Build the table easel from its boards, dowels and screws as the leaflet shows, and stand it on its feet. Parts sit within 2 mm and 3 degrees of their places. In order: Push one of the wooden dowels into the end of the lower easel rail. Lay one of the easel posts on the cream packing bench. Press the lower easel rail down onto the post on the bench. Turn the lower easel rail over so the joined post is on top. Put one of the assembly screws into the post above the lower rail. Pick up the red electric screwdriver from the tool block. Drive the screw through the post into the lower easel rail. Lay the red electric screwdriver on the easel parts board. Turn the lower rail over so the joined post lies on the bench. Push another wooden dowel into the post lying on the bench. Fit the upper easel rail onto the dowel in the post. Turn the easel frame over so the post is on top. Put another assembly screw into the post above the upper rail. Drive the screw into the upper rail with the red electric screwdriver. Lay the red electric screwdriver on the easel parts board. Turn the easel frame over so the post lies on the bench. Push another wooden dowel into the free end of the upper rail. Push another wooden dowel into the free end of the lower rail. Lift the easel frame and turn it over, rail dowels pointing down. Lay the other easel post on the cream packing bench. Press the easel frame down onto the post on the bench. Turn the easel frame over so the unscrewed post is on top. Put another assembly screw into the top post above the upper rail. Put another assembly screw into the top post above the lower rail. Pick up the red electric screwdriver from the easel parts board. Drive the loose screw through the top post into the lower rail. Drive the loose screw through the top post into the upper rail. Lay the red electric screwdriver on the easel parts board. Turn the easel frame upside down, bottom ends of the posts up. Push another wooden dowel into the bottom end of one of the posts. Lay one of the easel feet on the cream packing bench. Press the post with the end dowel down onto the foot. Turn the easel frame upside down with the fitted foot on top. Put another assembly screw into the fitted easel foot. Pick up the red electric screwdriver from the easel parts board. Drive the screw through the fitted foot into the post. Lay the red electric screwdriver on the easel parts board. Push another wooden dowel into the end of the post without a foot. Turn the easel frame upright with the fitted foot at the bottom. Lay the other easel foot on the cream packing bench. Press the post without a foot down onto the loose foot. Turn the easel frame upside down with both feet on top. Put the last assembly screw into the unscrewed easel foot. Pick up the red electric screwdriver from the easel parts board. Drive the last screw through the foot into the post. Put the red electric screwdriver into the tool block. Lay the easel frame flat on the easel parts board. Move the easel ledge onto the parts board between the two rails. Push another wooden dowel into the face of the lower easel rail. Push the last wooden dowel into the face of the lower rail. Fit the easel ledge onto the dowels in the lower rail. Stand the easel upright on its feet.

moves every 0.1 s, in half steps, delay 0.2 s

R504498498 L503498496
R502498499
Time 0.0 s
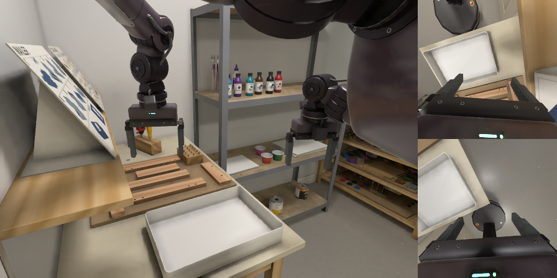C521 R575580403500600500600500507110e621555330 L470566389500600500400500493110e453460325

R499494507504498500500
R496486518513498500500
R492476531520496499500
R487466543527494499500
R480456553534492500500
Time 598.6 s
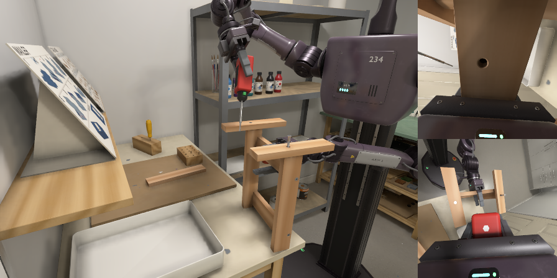C521 R534519420531586460510455411042e546471515 L537579405405502467502600500059e677589420

R554454431527530486500e541440406
R546464424527530486500e547452392
R539472419527528486500e553464377
R533482417526528489500e559478376
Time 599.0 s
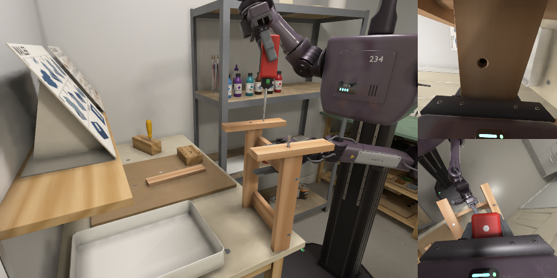C521 R547508406534590472485476404042e555458494 L537579405406502467502600500059e677589420

R526492421522526491500e559494383
R519504441517518493500
R510512463512512496500
R504514486
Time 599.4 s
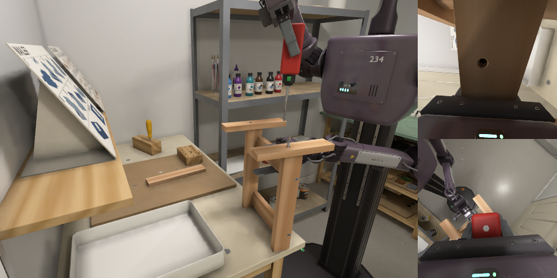C521 R554505388537591482465496406042e568456470 L537579405406501467502600500059e677589420

R500510500499502498500
hold
R500500504500500500500
hold
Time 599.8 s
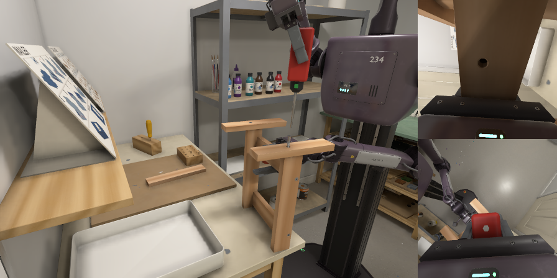C521 R555508384538591484461500408042e568458467 L537579405406502467502600500059e677589420

R502498504
hold
R500500504
R500502504
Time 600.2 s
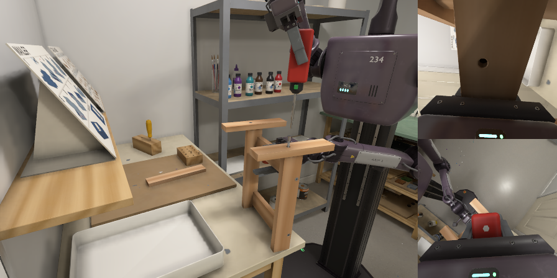C521 R555508384537591484461500408042e568457467 L537579405406501467502600500059e677589420

R501508506
R500512509499500498500
R502512508
R501512506
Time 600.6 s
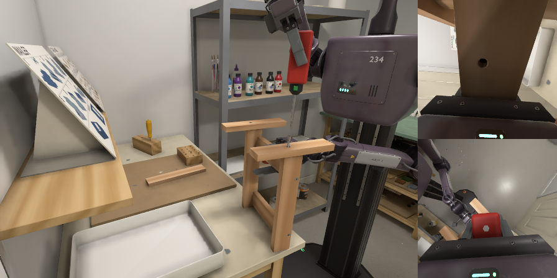C521 R555510384537591484461500408042e566458468 L537579405406502467502600500059e677589420

R500508504
R500504504
hold
R502500504
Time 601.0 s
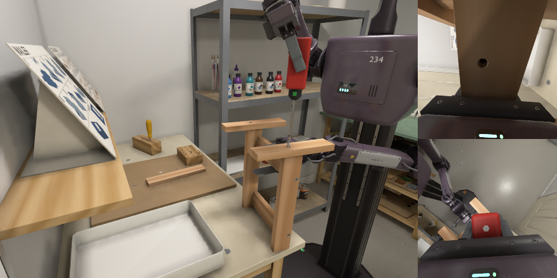C521 R555512385538591484461500408042e564459469 L537579405406502467502600500059e677589420

hold
hold
hold
hold
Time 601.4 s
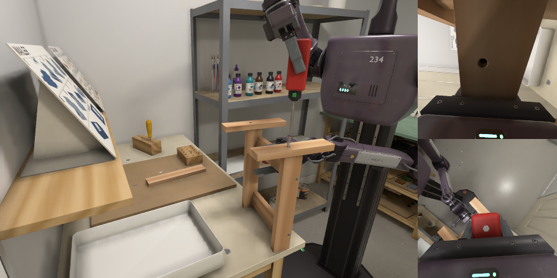C521 R555513385538591484461500408042e564459469 L537579405406502467502600500059e677589420

R500498504
R498498505
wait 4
R502498504
R504500503
hold
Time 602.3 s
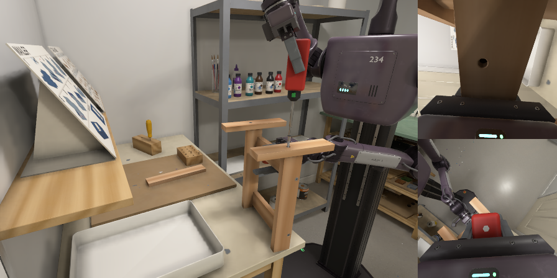C521 R555513385538591484461500408042e564459469 L537579405406502467502600500059e677589420

R502502504
R502506504
R500508504
R500510504
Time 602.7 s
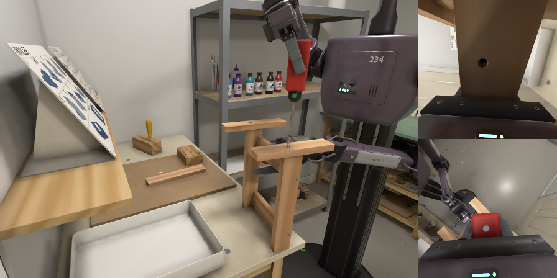C521 R555513385538591484461500408042e563460469 L537579405406502467502600500059e677589420

R501514502
R501514502
hold
R499514503
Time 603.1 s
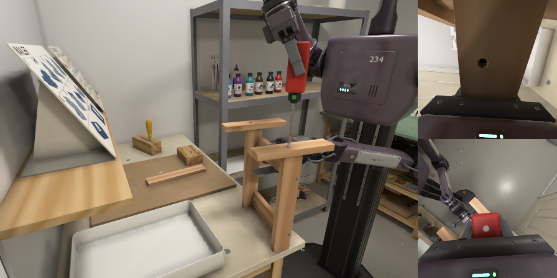C521 R555514385538591484461500408042e562460470 L537579405406501467502600500059e677589420

hold
R501516502
hold
hold
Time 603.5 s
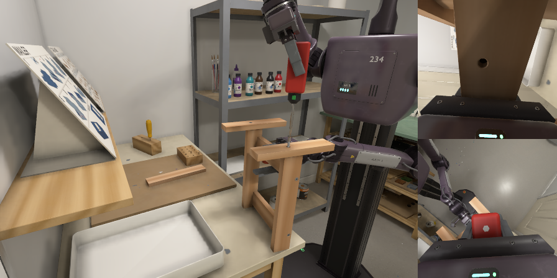C521 R555514385538591484462500408042e562460470 L537579405406501467502600500059e677589420

hold
R500514500
hold
R501512502
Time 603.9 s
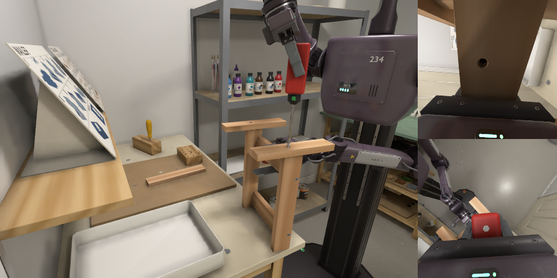C521 R555515385538591484462500408042e562461469 L537579405406501467502600500059e677589420

hold
R501510502
hold
hold
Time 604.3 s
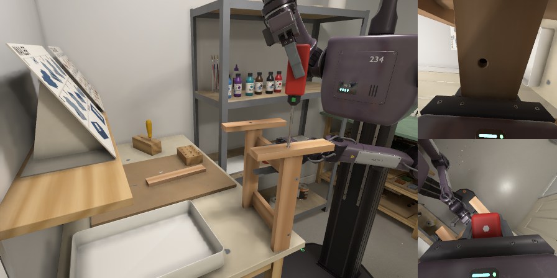C521 R555516385538591484462500407042e562461470 L537579405406501467502600500059e677589420

hold
hold
hold
R501504502
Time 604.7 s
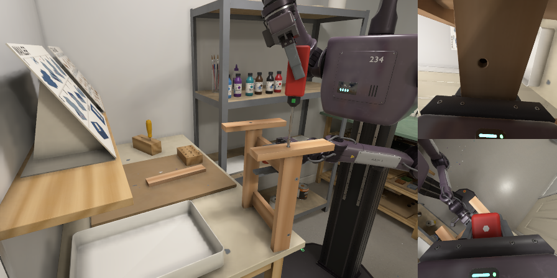C521 R555516385538591485463500407042e561461470 L537579405406501467502600500059e677589420

hold
R501504502
R501504502
R501504502
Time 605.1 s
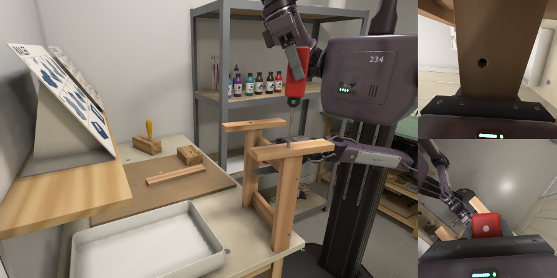C521 R555517385538591485463500407042e561461470 L537579405406501467502600500059e677589420

R501504502
R501506502
hold
hold
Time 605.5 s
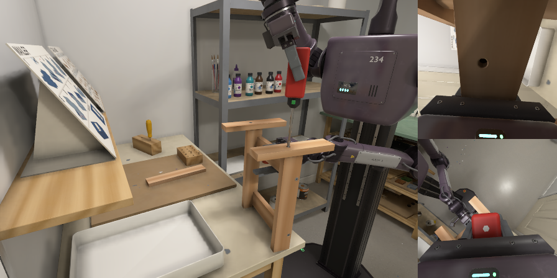C521 R555517385538591485463500407042e561461470 L537579405406501467502600500059e677589420

R498506501
R499508503
R501508502
hold
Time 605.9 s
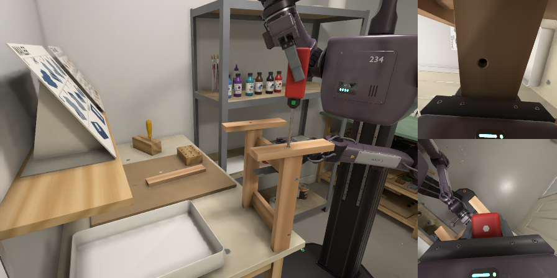C521 R555517385538591485463500407042e561461470 L537579405406501467502600500059e677589420

R500510500
hold
hold
R500512500
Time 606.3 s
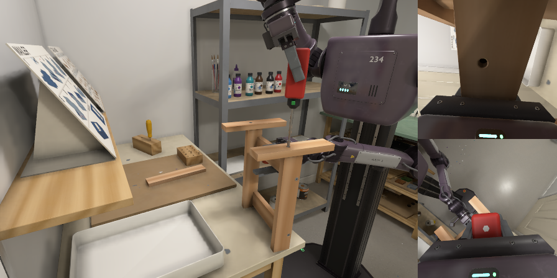C521 R555517385538591485463500407042e561461470 L537579405406501467502600500059e677589420

hold
R498512501
R498512501
R500514500
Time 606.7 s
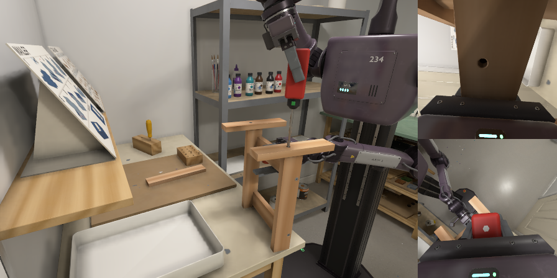C521 R555518385538591485463500407042e560462470 L537579405406501467502600500059e677589420

hold
R500514500
hold
R498516501
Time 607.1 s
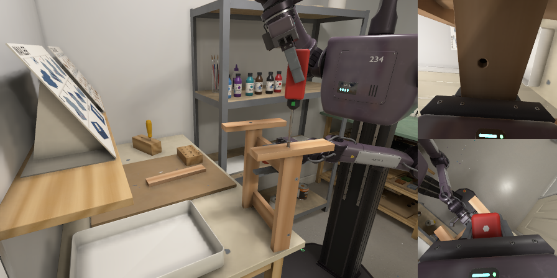C521 R555518385538591485463500407042e560462470 L537579405406501467502600500059e677589420

hold
R500516500
R500516500
R500516500
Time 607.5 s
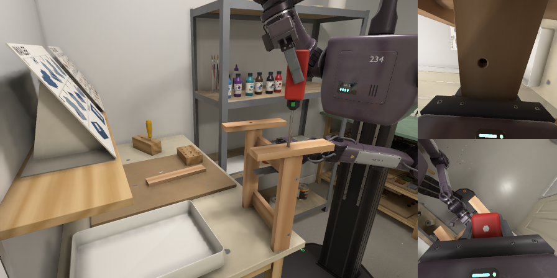C521 R555518385538591485463500407042e560462470 L537579405406501467502600500059e677589420

R500516500
R500516500
R500516500
R500516500
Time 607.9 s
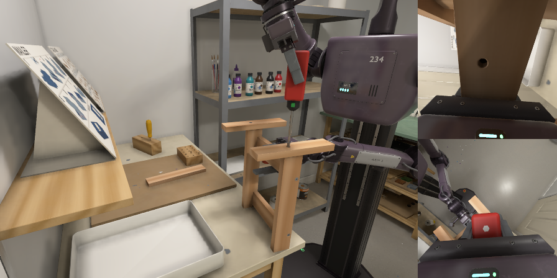C521 R555519385538591485464500407042e560462470 L537579405405501467502600500059e677589420

R500516500
R500516500
R500516500
R500516500
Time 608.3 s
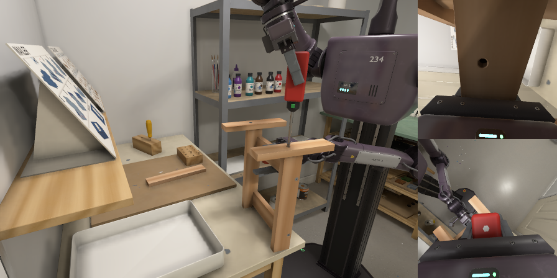C521 R555519385538591485464500407042e559462470 L537579405405501467502600500059e677589420

R500516500
R500516500
R500516500
hold
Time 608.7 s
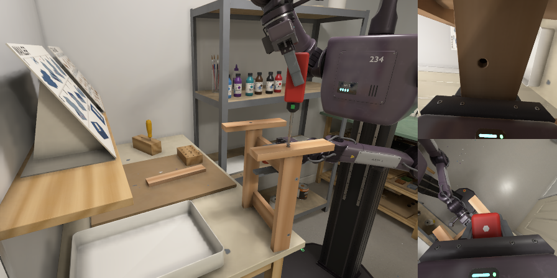C521 R555520385538591485464499407042e559463470 L537579405405501467502600500059e677589420

hold
R500514500
hold
hold
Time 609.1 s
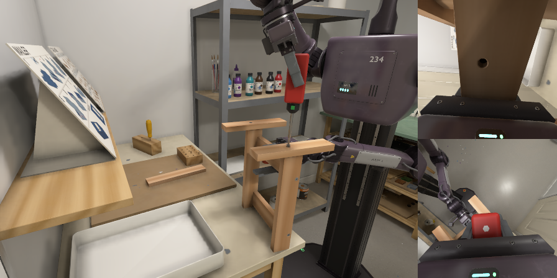C521 R555520385538591485464499407042e559463470 L537579405405501467502600500059e677589420

hold
hold
R498510501
hold
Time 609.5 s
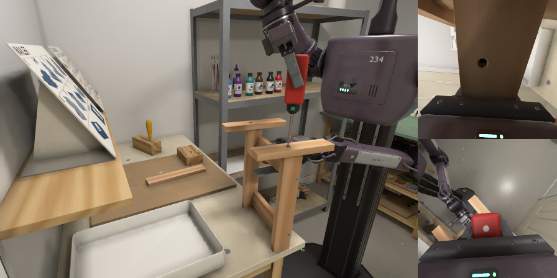C521 R555521385538591485464500407042e559463470 L537579405405501467502600500059e677589420

R498510501
hold
hold
R500508500
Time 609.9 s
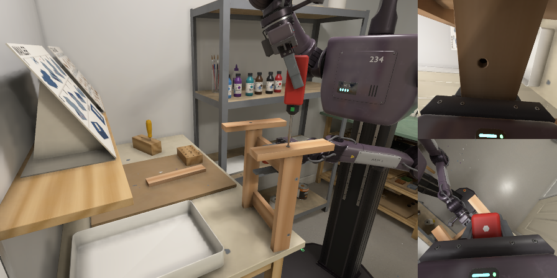C521 R555521385538591485465500406042e558463470 L537579405405501467502600500059e677589420

R500508500
hold
R498510501
hold
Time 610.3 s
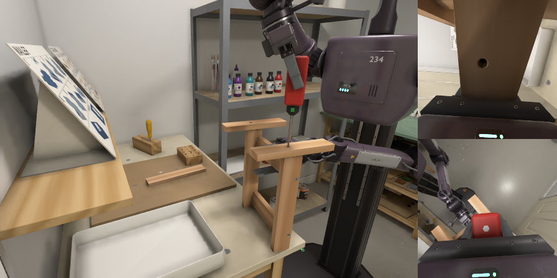C521 R555522385538591486466500406042e558463470 L537579405405501467502600500059e677589420

hold
hold
R499512498
hold
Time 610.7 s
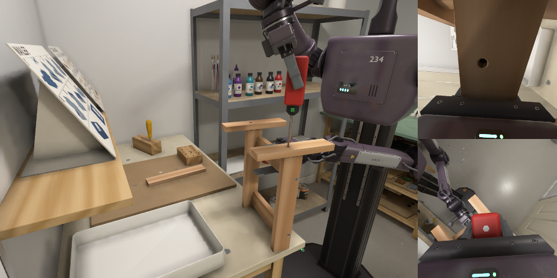C521 R555522386538591485466499406042e558463470 L537579405405501467502600500059e677589420

hold
R498514501
hold
hold
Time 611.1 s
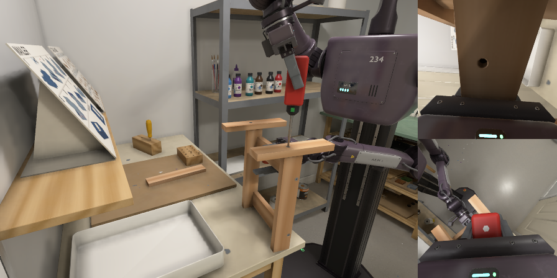C521 R555522385538591485466499406042e558463470 L537579405405501467502600500059e677589420

hold
R499516498
hold
hold
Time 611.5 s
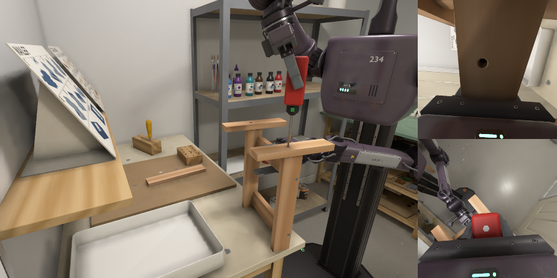C521 R555522386538591485465499406042e558463470 L537579405405501467501600500059e677589420

R497518499
hold
hold
R500520500
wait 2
R497522499
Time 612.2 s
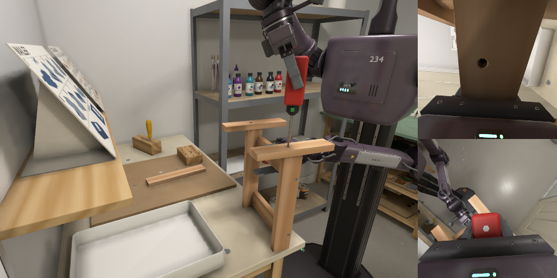C521 R555522386538591485465499406042e558463470 L537579405405501468501600500059e677589420

hold
hold
hold
R499524498
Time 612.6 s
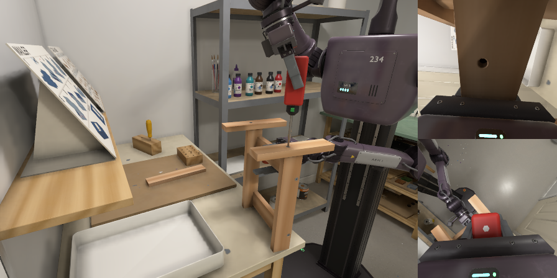C521 R555522386538591485465499406042e558464470 L537579405405501468501600500059e677589420

hold
hold
R497526499
hold
hold
R499528498
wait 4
R499530498
hold
R499532498
hold
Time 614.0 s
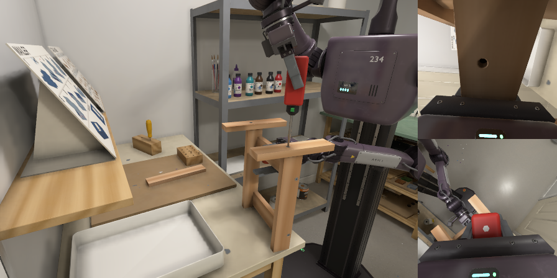C521 R555522386538591485465499406042e558464470 L537579405405501468501600500059e677589420

R497534499
hold
hold
hold
hold
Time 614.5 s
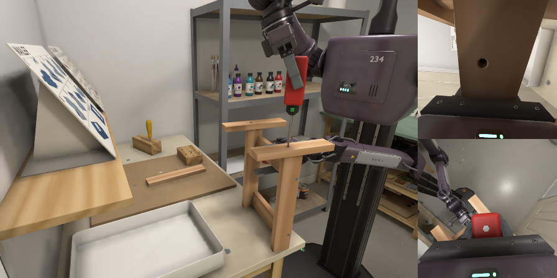C521 R555522386538591484465499406042e558464470 L537579405405501468501600500059e676589420

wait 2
R498528496
R498520496
R499504498
R500488500 L503518505501500502510
R500484500
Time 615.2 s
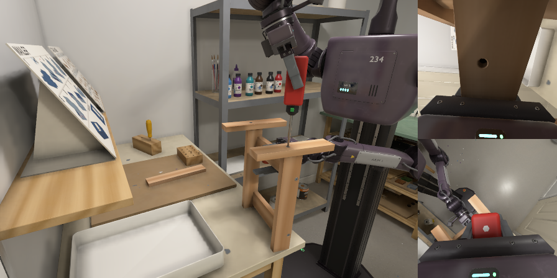C521 R555522386538591485465500406042e559463469 L537579405405501468502600500059e677589420

R504484503499510498500 L504520503500498500500
hold
L506520503
hold
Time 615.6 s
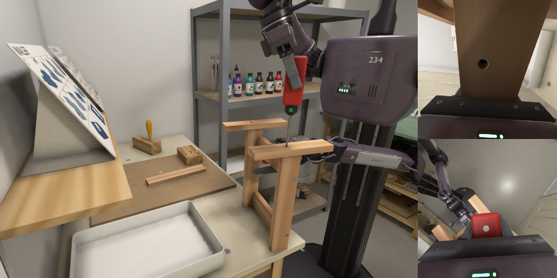C521 R554521385537592485462500407042e558463471 L536580406405501469501600500064e677589419

R501496502
R500476500
R502454499500498500500
R505454502 L508510507
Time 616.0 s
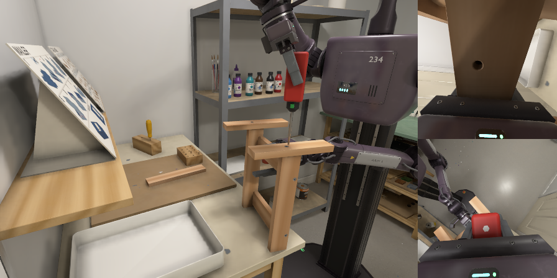C521 R554519385538591484460500408042e560462470 L537580406405501468501600501070e677589420

R505466502 L512510514
R504482503 L516510526500504500500
L519510535500506500500
L521508545498506501500
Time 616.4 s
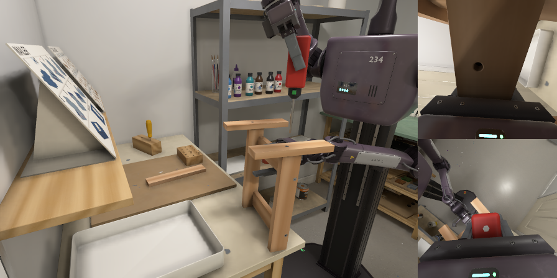C521 R555510385538591484461500408042e566458468 L538580407405501468500600501069e679589421

L522508551498508501500
L518508543
L511508530498504501500
L507508517498502501460
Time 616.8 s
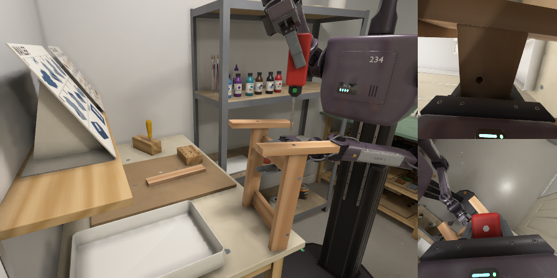C521 R555510385538591484461500408042e566458468 L542580415404499472499600502069e683588422

L504508507499500498460
L502510504499500498460
hold
L504516503498500496460
